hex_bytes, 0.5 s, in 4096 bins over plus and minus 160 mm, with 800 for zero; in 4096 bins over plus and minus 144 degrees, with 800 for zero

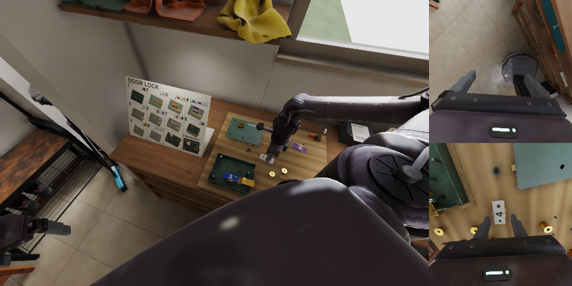R 256 638 373, 0 100 0, 46 0 89, 46. L -409 434 13, 0 100 0, 86 0 50, 110. Base. Head -30 56. Camera 698, 0 83 56, 100 0 0

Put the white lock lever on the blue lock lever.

8127F18CC8008008009527FE7FB801800800800000800800800800800
